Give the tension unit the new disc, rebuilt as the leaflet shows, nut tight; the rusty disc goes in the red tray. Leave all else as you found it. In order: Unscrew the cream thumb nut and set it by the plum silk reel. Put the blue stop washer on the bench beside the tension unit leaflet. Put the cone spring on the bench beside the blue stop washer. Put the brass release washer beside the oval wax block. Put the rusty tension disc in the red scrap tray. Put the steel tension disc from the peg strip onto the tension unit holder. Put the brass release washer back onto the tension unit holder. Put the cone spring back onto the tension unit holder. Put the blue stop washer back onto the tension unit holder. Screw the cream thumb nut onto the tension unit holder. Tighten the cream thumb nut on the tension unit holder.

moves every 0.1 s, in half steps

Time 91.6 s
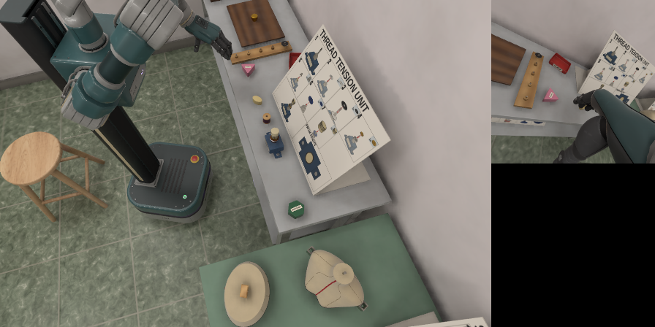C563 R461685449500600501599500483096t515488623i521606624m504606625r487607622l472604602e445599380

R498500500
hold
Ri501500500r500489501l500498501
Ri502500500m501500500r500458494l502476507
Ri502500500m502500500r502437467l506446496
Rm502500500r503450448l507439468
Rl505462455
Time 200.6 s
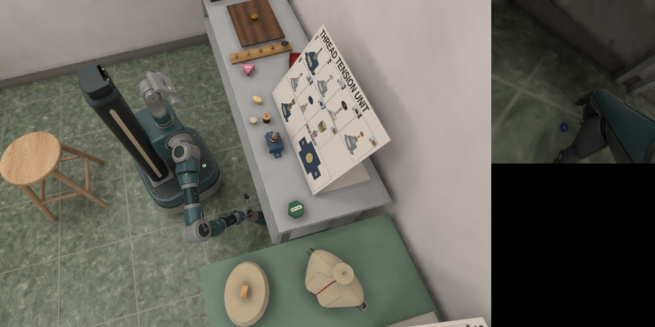C563 R504915363500600500600500507071t515488623i515605624m506543574r490539565l478538558e430812323

Rt500511501i500493501
R500500500500502500500t500511501i500489502
Rt500510499i500489501
R500500500500498500500t500510494i500495499
Rt500512486
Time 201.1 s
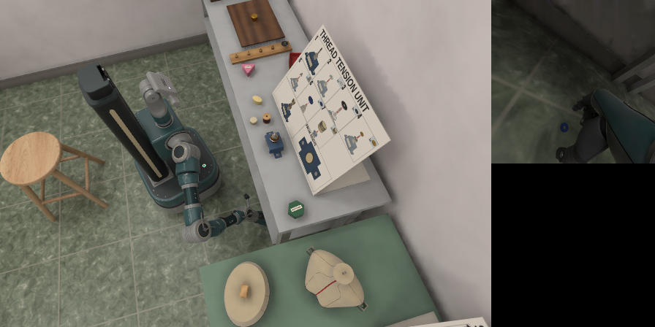C563 R504915363500600500600500507047t516505623i516590627m506544574r490540566l478539560e430812323

Rt500511484i499495491
R500498500t501508488i500491485
Rt501510494i501490483
Rt501509498i502491490
Rt500505499i501490496
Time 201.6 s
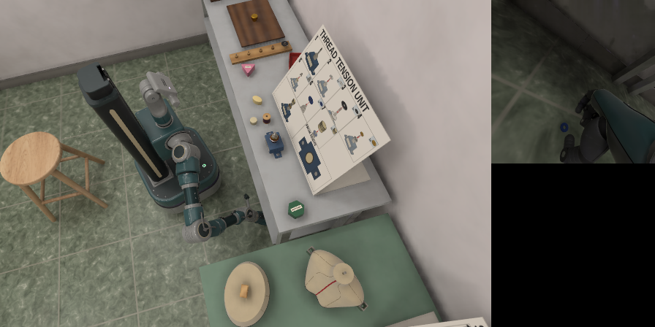C563 R504915363500600500600500508023t517522607i516577609m506544574r490540566l478539560e430811323

Rt500501500i500497499
Ri500495500
hold
Rt500501500
Rt500501499i500498499
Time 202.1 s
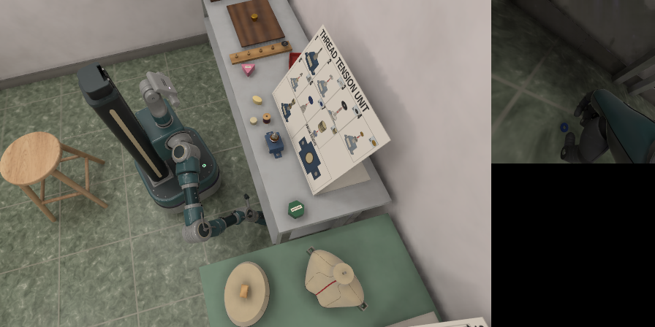C563 R504915363500600500600500508018t517524607i517569608m506544574r490540566l478539560e430811323

Rt500504499i501496498m500500498r500500498l501500498
Rt500501500i500501500m500500501r499500500l501500500
Rm500500501r500500501
Rm500500501r500500501l500500501
Rt500499500
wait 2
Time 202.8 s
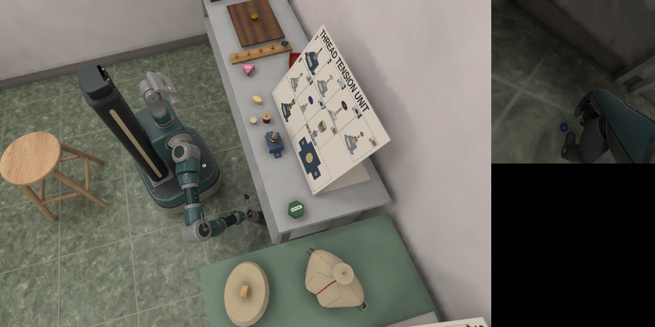C563 R504915363500600500600500508017t517525606i517570608m506543574r490540566l479539560e430811323

R500510500
R502522500500502500500
R502530500
R502528501
R500524502
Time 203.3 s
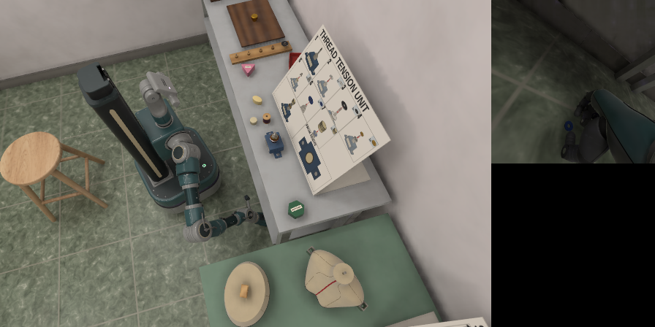C563 R504921363500600500600500507017t517525606i517570608m506543574r490540566l479539560e430817325

R498516500
R498508500
hold
Ri500500501
hold
Rt500502500i500498501
R498504499t501505500i501496501
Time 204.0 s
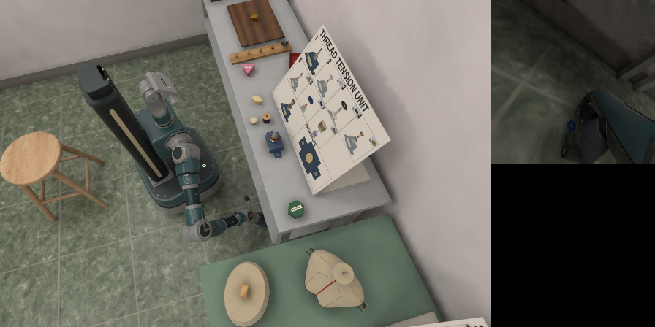C563 R505923363500600500600500507017t517525606i517569607m506543574r490540566l479539560e429819326

R496506499
Ri500495500
hold
Ri500496500
Rt500502501i500496501
hold
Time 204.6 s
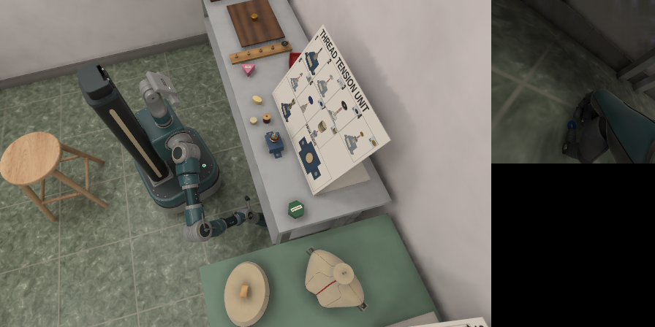C563 R505923363500600500600500507010t517529606i518565607m506543574r490540566l479539560e429819326

Rt500503501i500496501
Rt501504500i501495500
hold
Ri501495500
Rt500503500
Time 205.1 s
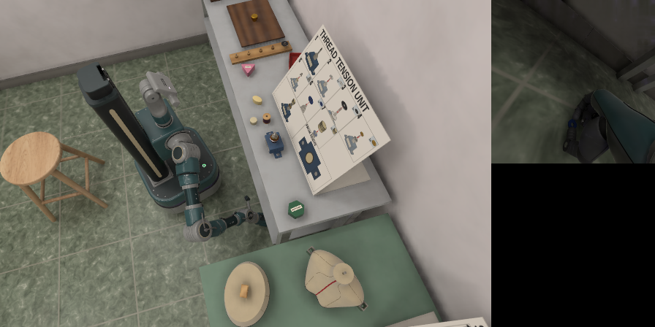C563 R505923363500600500600500507005t517532606i518561607m506543574r490540566l479539560e429819326

Rt500503500i500496501
Rt500500499i500499499
R495496497t500502498i500497498m500500498r500500498l500500498
R495484497t501505497i501495497m500500497r500500497l501500497
R500468500m500500497r500500497
R500464502t501506498i501494498m500500497r500500497l501501497
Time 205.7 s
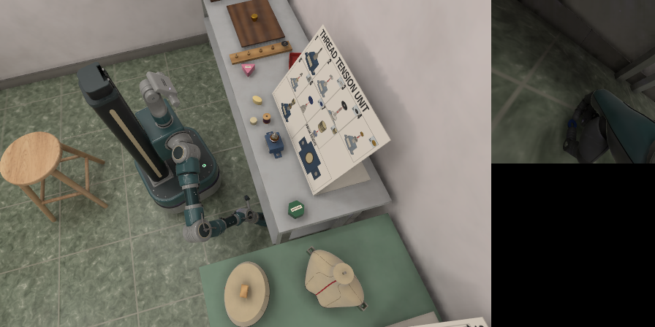C563 R504919363500600500600500507004t518532606i518560607m506543571r490540564l479539557e429816325

R500476500m500500497r500500497
Rt500506497i501493497m500500497r500500497l500500498
R500498500m500500497r500500497l500500498
hold
Rm500500497r500501497l500501498 B498500499
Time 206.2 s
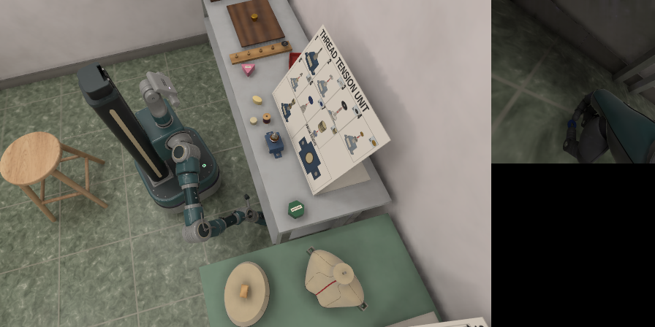C563 R504916363500600500600500507004t518532607i518560608m506544567r490540559l479540554e429813324

B490502494
Rm500500497l500501498 B476505486
Rm500501498r500501499 B461508477
B451510472
B451509472
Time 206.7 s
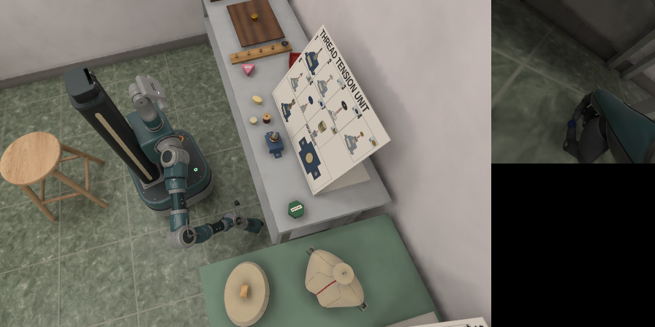C563 R486917351500600500600500501005t518532607i518560608m506544563r490542557l478541551e410813317

Rm500501499r499501499l500501500 B460508477
B475505486
hold
hold
hold
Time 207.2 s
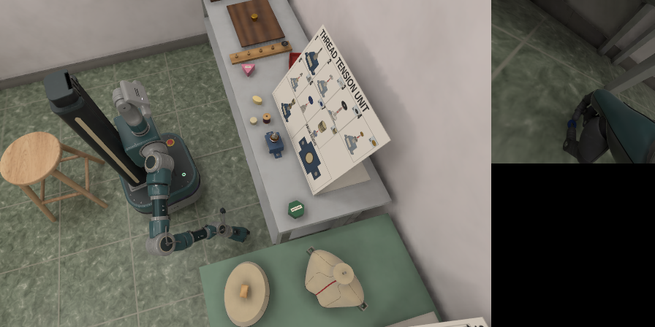C563 R471916342500600500600500497005t518532607i518560608m506545562r490542556l478542551e393813311

hold
hold
hold
R500498500
R500494500
R500488500e500490500
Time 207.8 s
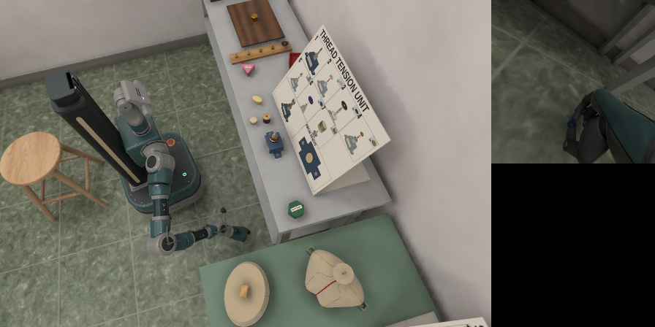C563 R472916343500600500600500497005t518532607i518560608m506545562r490542556l478542551e393813311

R500480500e500482502
R500474500e500476502
R500468500e500470500
R500462500e502464500
R500456500e502458500
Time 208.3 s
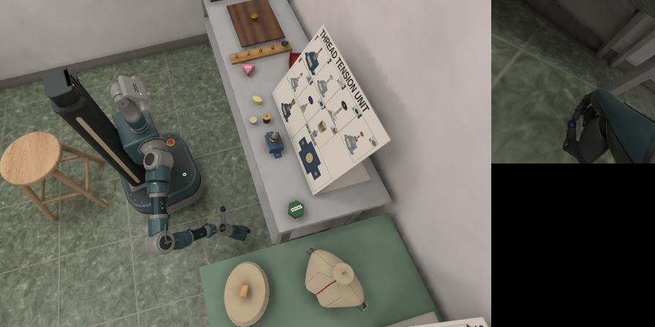C563 R471909343500600500600500497005t518532607i518560608m506545562r490542556l478542551e393805311

R500450500e500454500
R498444500e500448498
R498450500e502452500
R500454500e502454500
R500456500e502458500
